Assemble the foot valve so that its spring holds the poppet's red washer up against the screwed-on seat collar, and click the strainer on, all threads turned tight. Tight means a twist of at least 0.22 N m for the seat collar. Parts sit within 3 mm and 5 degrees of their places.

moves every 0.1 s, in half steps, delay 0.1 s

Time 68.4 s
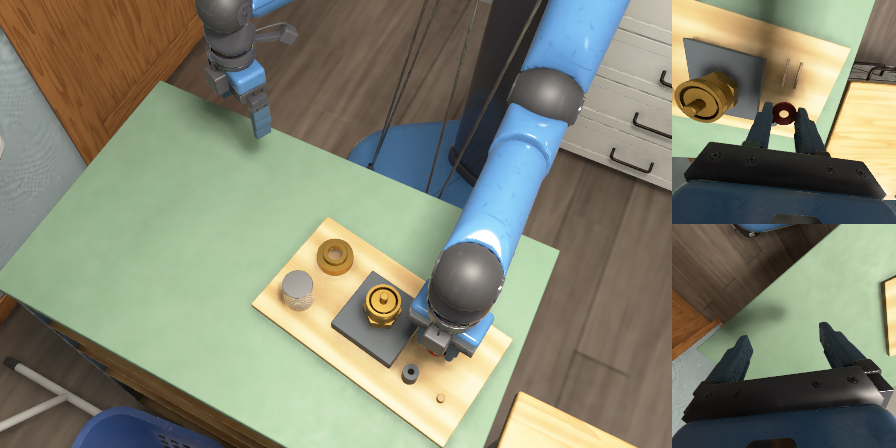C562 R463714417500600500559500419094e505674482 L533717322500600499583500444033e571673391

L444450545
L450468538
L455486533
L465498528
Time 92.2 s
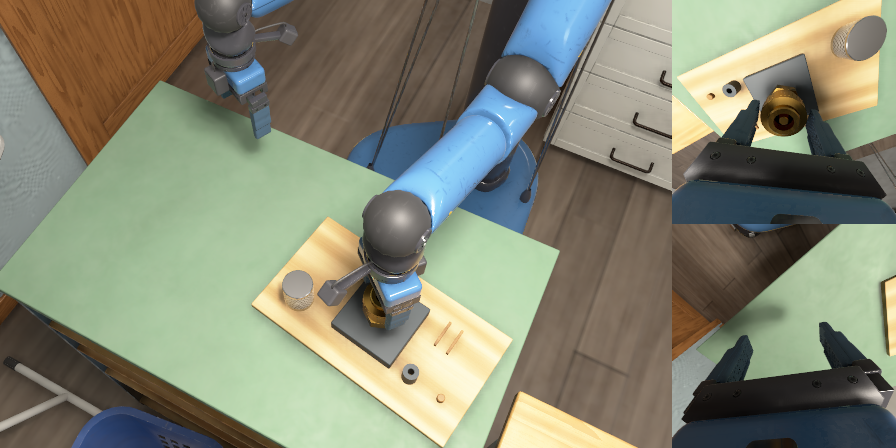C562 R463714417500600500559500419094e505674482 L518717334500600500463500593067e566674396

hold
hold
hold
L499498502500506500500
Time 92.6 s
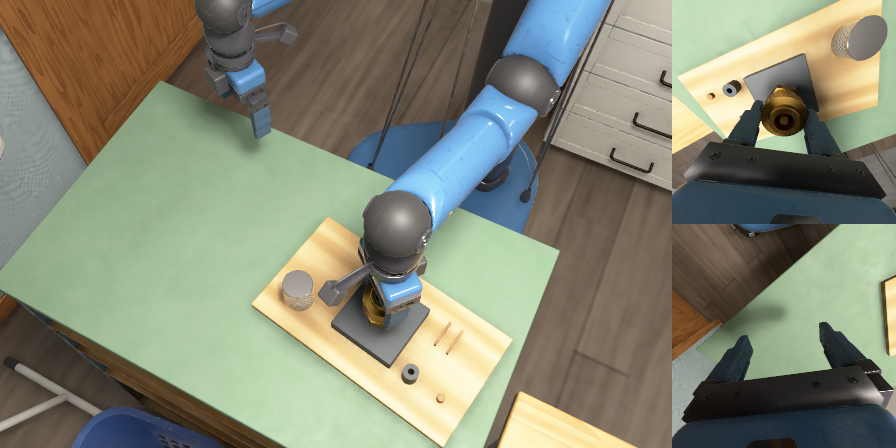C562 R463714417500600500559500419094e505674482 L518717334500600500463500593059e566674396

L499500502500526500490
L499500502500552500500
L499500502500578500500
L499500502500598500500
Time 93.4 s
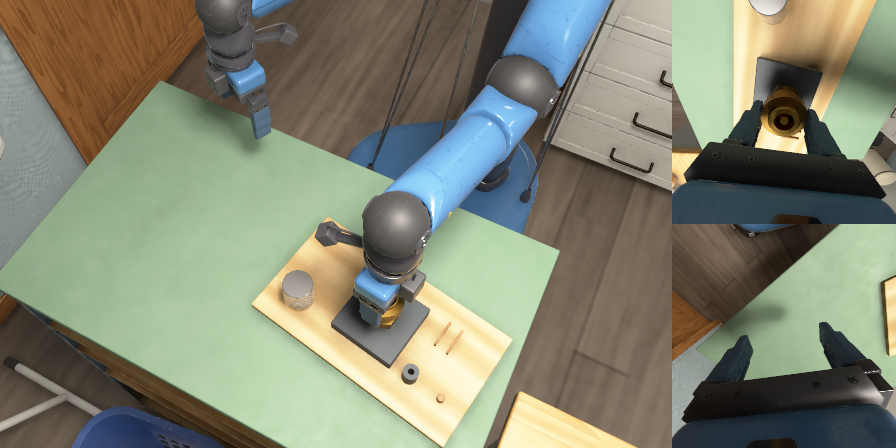C562 R463714416500600500559500419094e505674482 L518717334500600500566500575059e566674396

L499500504500608500500
L499500504500610500500
L501500504500610500500
L501500504500608500500
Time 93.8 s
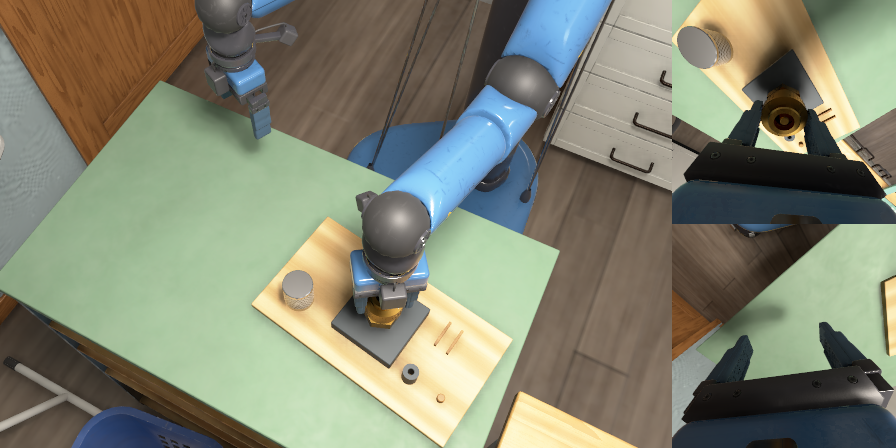C562 R463714416500600500559500419094e505674482 L518717334500600500600500491059e566674396

L501500504502610501500
L501500504502610501500
L501500504500610500500
L501500502502610501500
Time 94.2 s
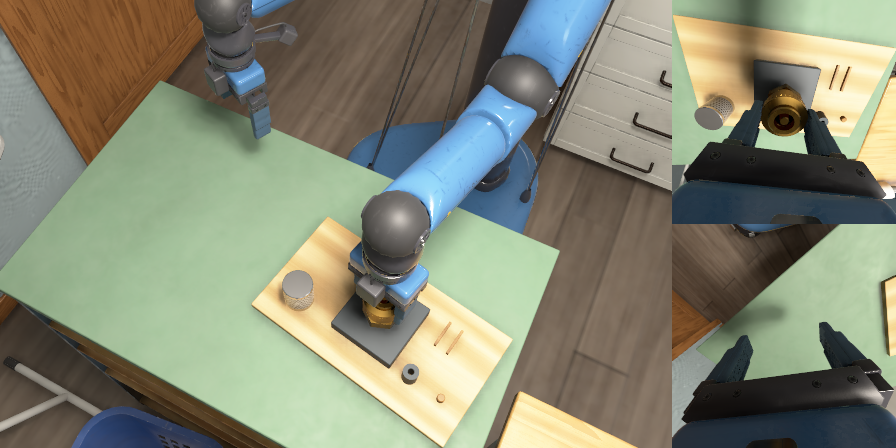C562 R463714416500600500559500419094e505674482 L518717334500600500568500427059e566674396

L503500503502608499500
L503500503500608500500
L503500503500608500500
L503500503501608498500
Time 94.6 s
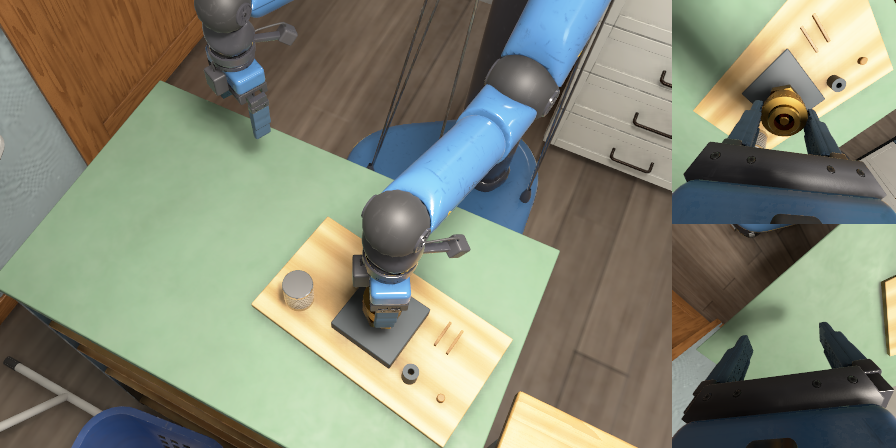C562 R463714417500600500559500419094e505674482 L518717334500600500492500400059e566674396

L501500502501608498500
L502500501501610498500
L502500501501608498500
L502500501501604498500
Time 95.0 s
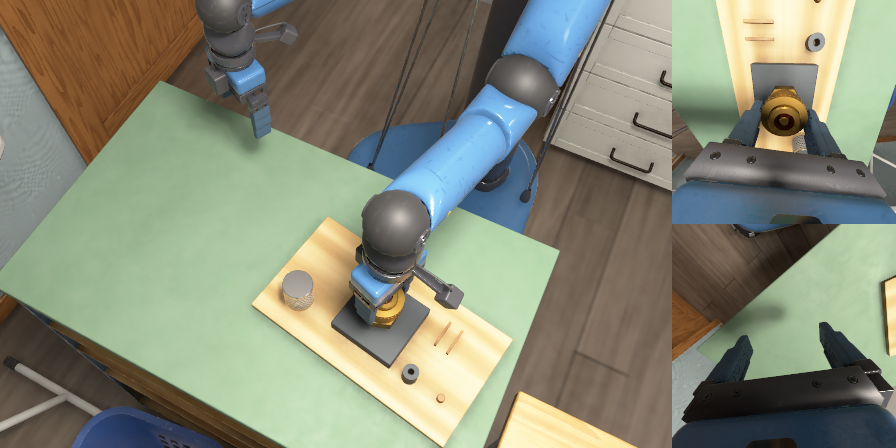C562 R463714417500600500559500419094e505674482 L518717334500600500420500439059e566674396

L502500501501588498500
L502500501501566498510
L502500501501536498508
hold
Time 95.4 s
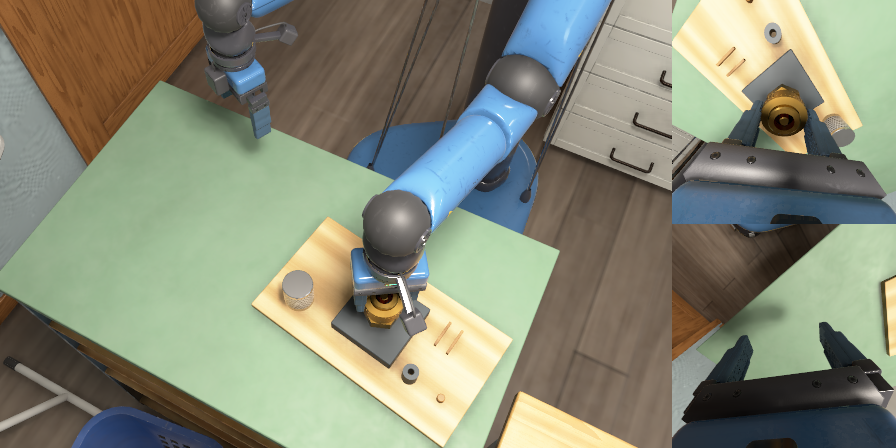C562 R463714417500600500559500419094e505674482 L518717334500600500400500494059e566674397

hold
hold
L500498500
L500498500500500500500
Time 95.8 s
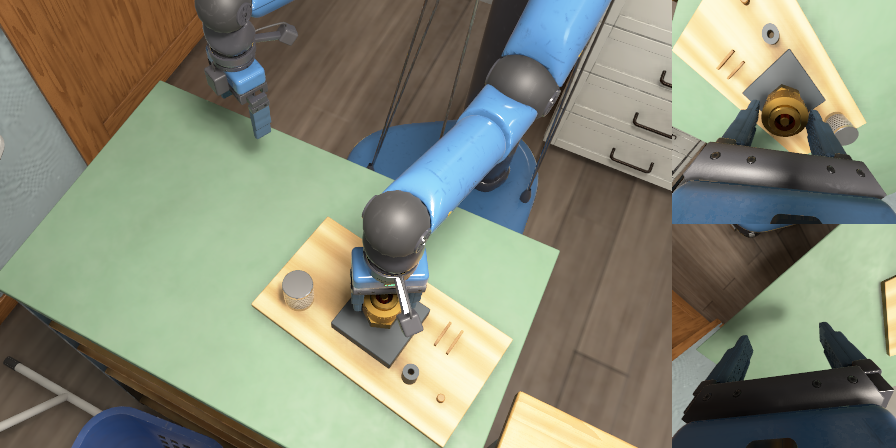C562 R463714417500600500559500419094e505674482 L518717334500600500400500496067e566674396

hold
hold
L500498500500474500500
L500498500500446500500
L500500500500420500500
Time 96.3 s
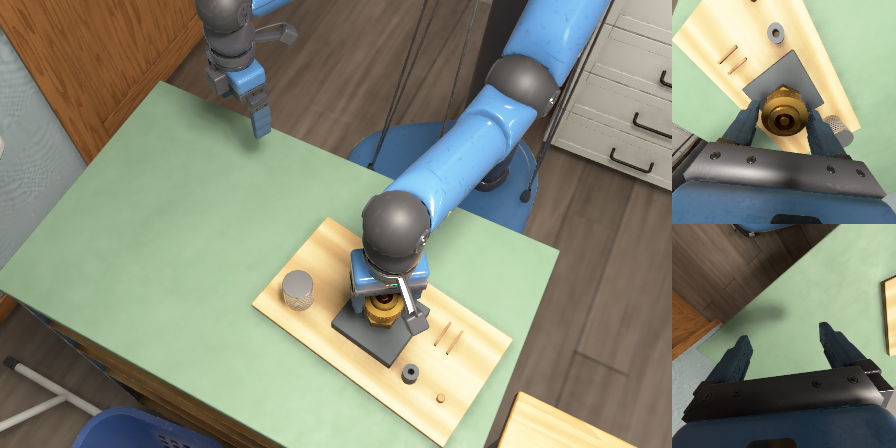C562 R463714417500600500559500419094e505674482 L518717334500600500402500482067e566674396

L500500500500402500500
L500500500500394500500
L500500500500392500500
L500500500500390500500
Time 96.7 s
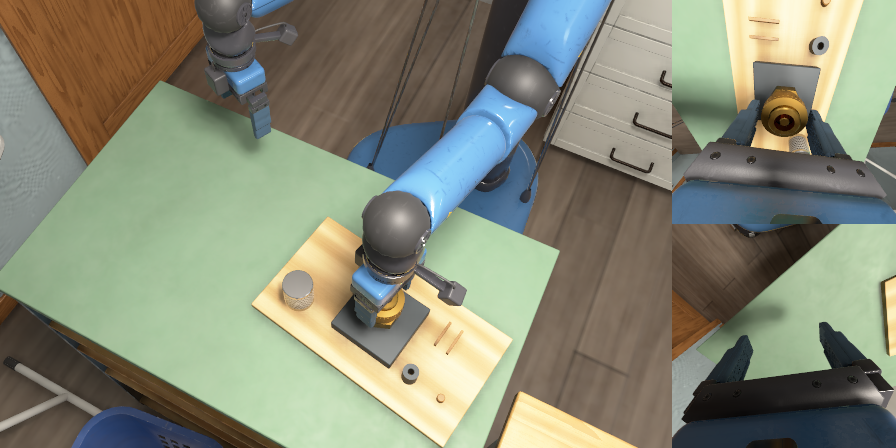C562 R463714417500600500559500419094e505674482 L518717334500600500440500420067e566674396

L500498500500390500500
L501498502500392500500
L501500502500392500500
L500500500500392500500
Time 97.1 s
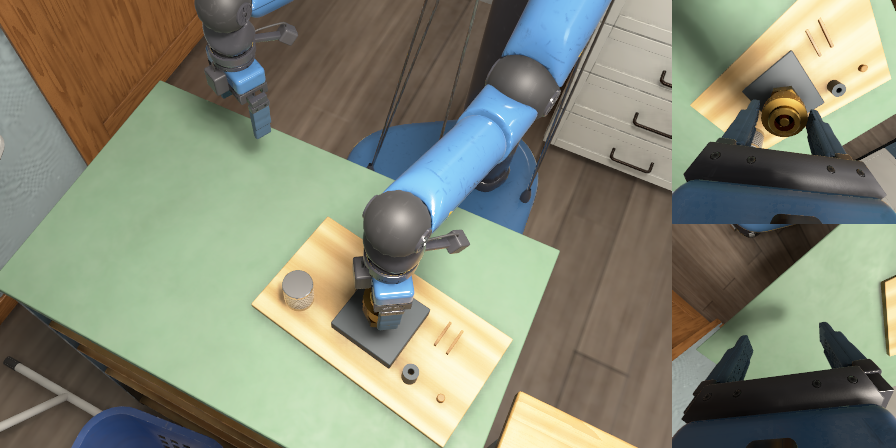C562 R463714417500600500559500419094e505674482 L518717334500600500519500402067e566674396

L500498500500392500500
L500498500500392500500
L500500500500392500500
L500500500500392500500
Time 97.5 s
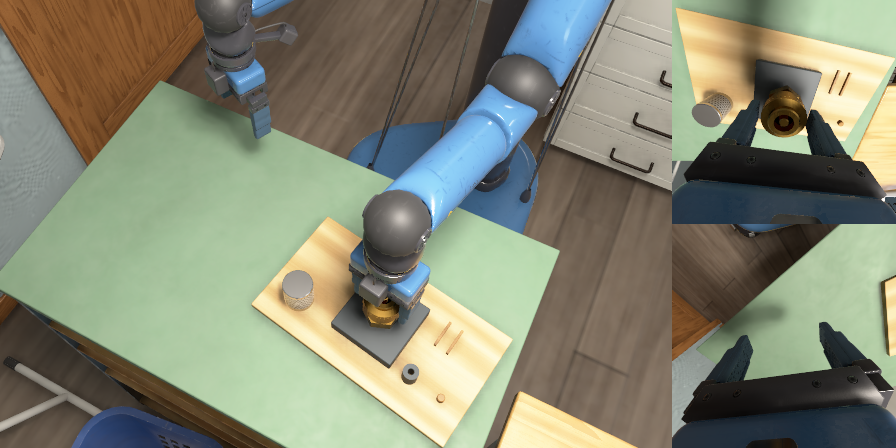C562 R463714417500600500559500419094e505674482 L518717334500600500586500448067e566674397

L500500500500392500500
L500498500500392500500
L500498500500390500500
L500500500500392500500
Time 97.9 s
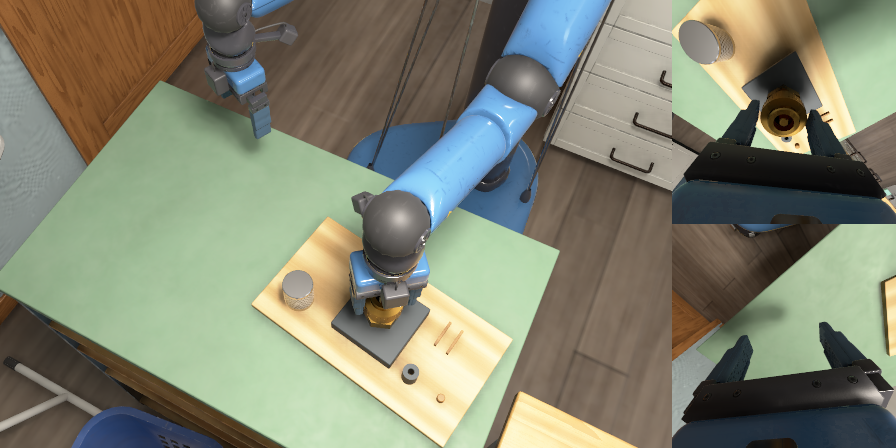C562 R463714417500600500559500419094e505674482 L518717334500600500596500529067e566674396

L502500501500392500500
L502500501500392500500
L499500502500392500500
L499500502500390500500
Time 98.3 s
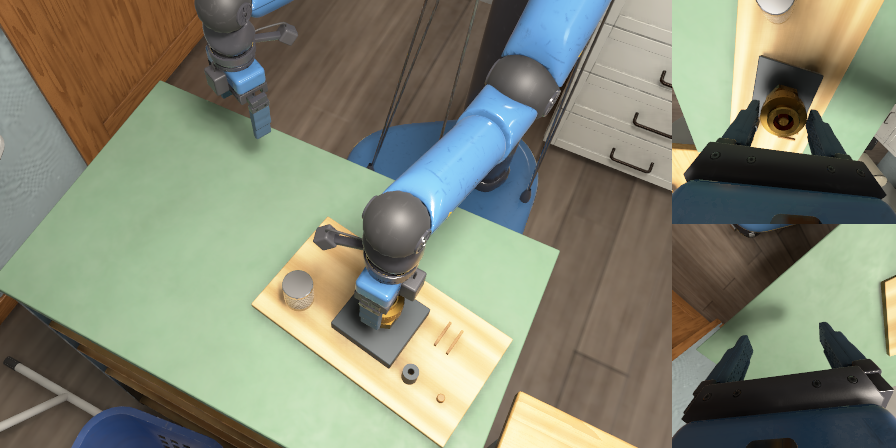C562 R463714417500600500559500419094e505674482 L518717334500600500543500590067e566674396

L500498500500394500500
L500498500500414500500
L500500500500436500500
L500500500500464500500
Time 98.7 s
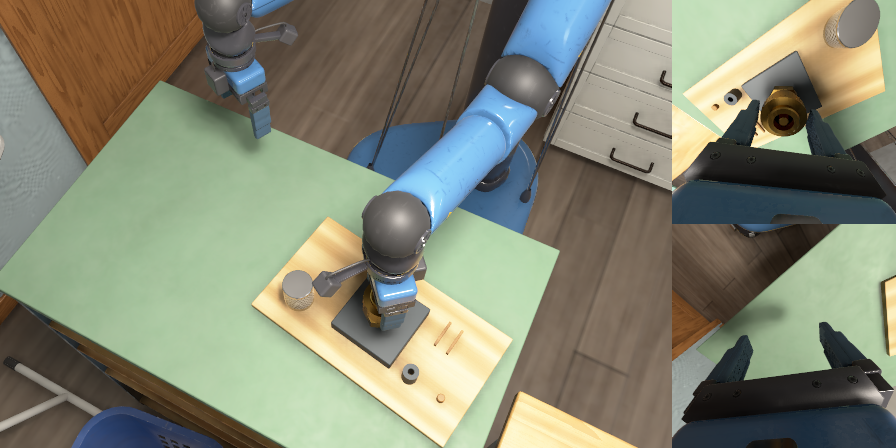C562 R463714417500600500559500419094e505674482 L518717334500600501468499595067e566674396

hold
hold
L502500501498502499485
hold
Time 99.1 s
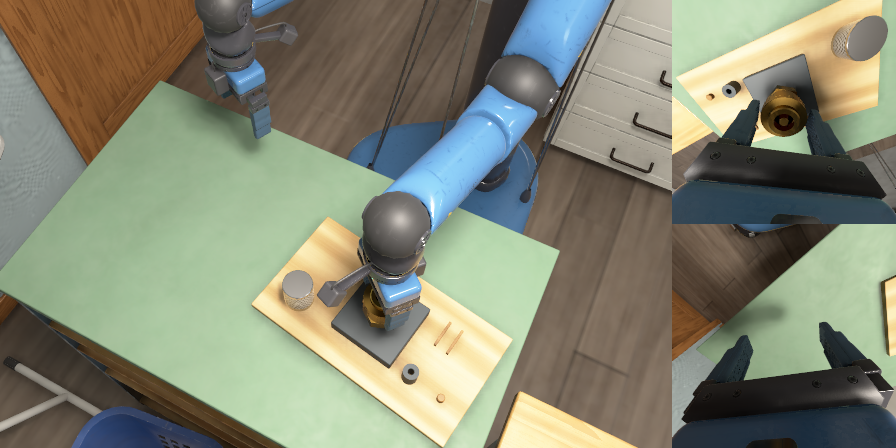C562 R463714417500600500559500419094e505674482 L518717334500600500463500593067e566674396

L499498502500500500500
hold
hold
hold
L499498502500504500500
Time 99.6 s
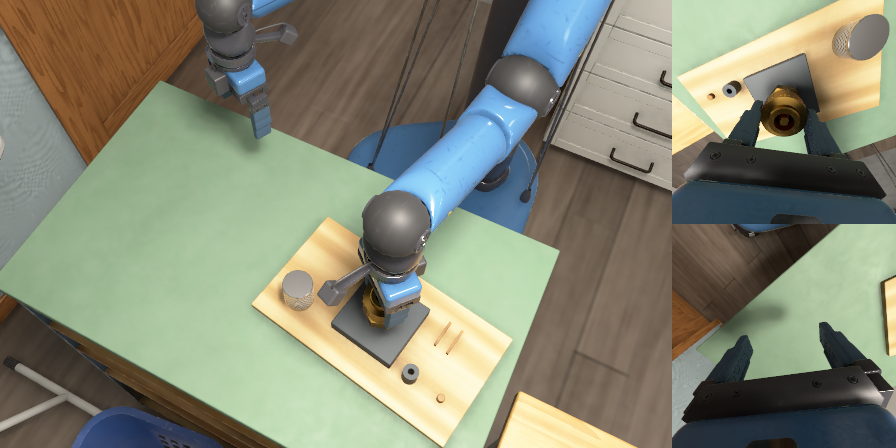C562 R463714416500600500559500419094e505674482 L518717334500600500463500593059e566674397

L499498502500526500490
L499498502502552501500
L499498502502578501500
L499498502502598501500
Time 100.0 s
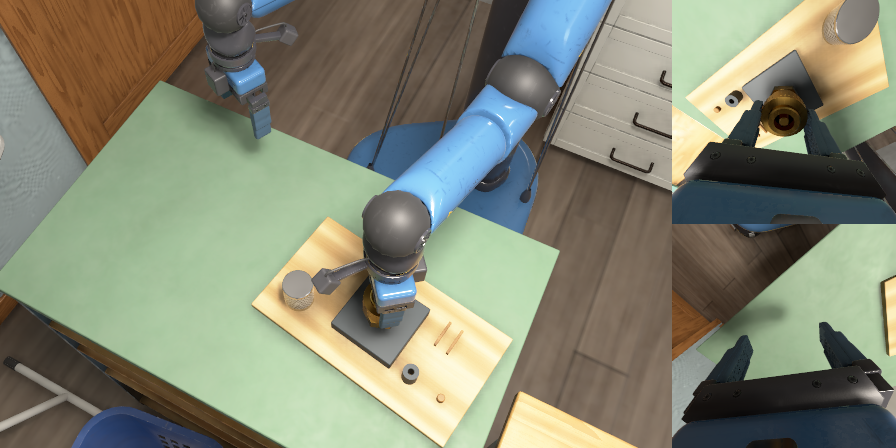C562 R463714416500600500559500419094e505674482 L518717334500600500490500600058e566674397

L499498502502608501500
L499498502502610501500
L499498502502610501500
L499498504502608501500
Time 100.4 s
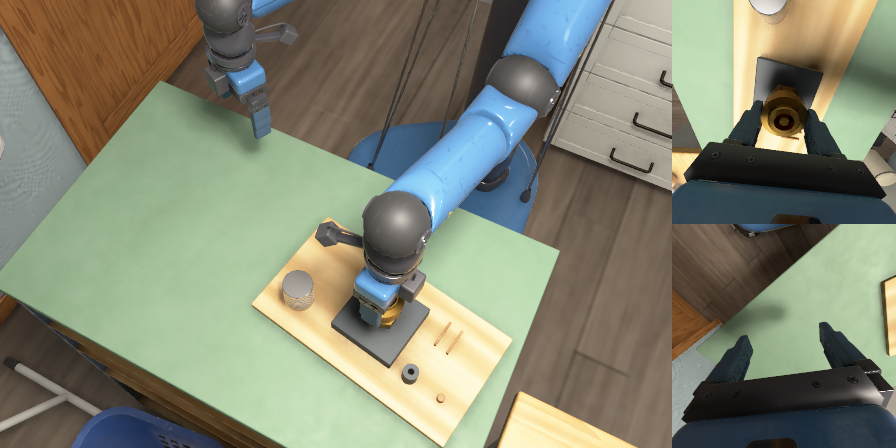C562 R463714416500600500559500419094e505674482 L518717334500600500566500575058e566674397

L499498504502608501500
L499498504502608499500
L501498504501610498500
L501498504501610498500
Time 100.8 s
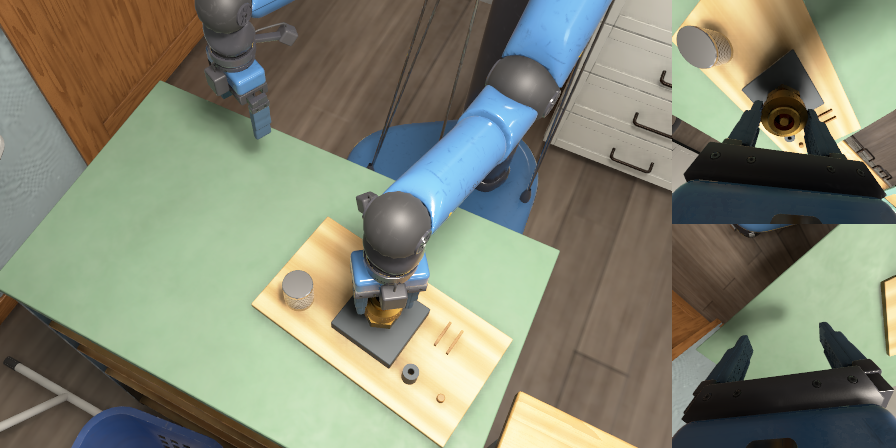C562 R463714416500600500559500419094e505674482 L518717334500600500600500502058e566674396

L501498504501608498500
L501498504501608498500
L501498504501608498500
L503498503501608498500
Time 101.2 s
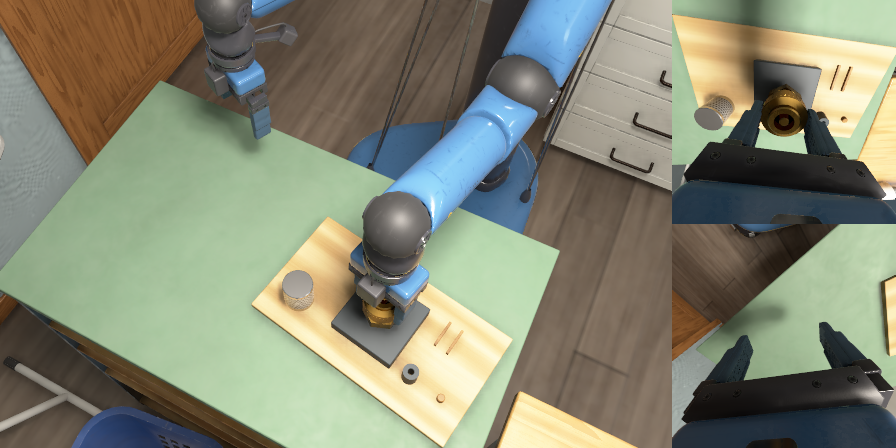C562 R463714416500600500559500419094e505674482 L518718334499600500568500427058e566674397

L503498503501608498500
L503498503501610498500
L503498503501610498500
L503498503501608498500
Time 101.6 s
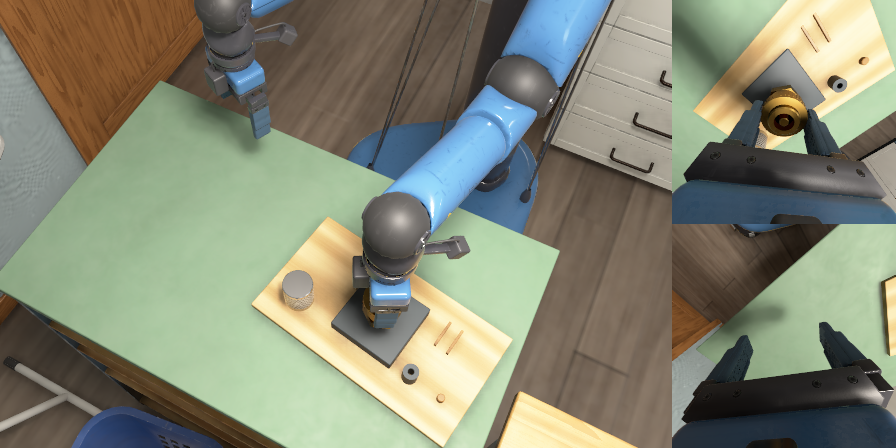C562 R463714417500600500559500419094e505674482 L518718334500600500492500400058e566674396

L502498501500608500500
L502498501500608500500
L502498501500608500500
L502498501500606500500
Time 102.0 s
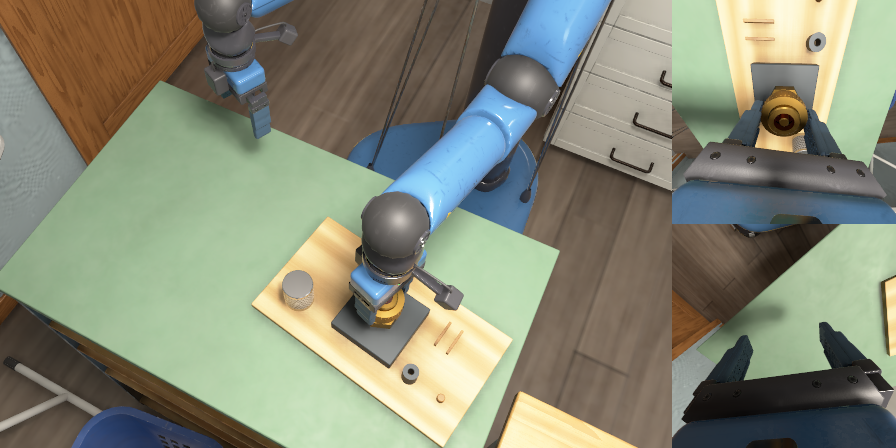C562 R463714417500600500559500419094e505674482 L518718334500600500415500448058e566674396

L502498501500588500500
L502498501500564500510
L502498501500534500508
L502498501500512500500
